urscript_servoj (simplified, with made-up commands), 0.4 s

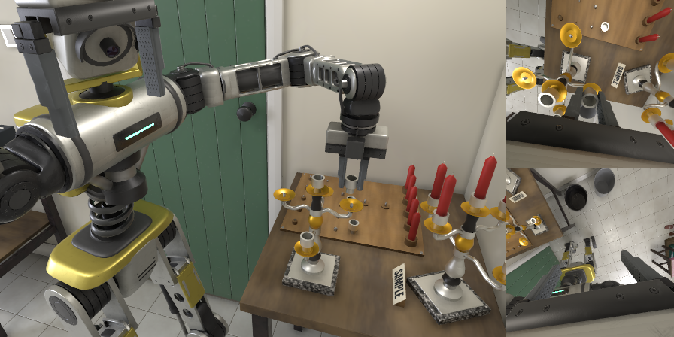R joints 165 39 -116 96 -33 110 -125, 286 -188 533, 0 0 -100, 0 -100 0, 110. L joints 96 46 -85 99 -85 99 152, 456 209 253, -1 1 -100, 99 15 -1, 26. Torso joints 449. Base. Camera 571 -433 648, -41 77 -50, 89 45 -3
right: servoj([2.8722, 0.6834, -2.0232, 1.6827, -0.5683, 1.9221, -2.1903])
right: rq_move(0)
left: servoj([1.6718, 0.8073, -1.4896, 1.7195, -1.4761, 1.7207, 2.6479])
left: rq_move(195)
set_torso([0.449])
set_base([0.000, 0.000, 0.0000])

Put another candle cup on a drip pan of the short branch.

right: servoj([2.8724, 0.6845, -2.0234, 1.6836, -0.5680, 1.9216, -2.1901])
left: servoj([1.6563, 0.7412, -1.4985, 1.6847, -1.4935, 1.6945, 2.7980])
left: rq_move(209)
set_base([0.000, 0.000, 0.0001])
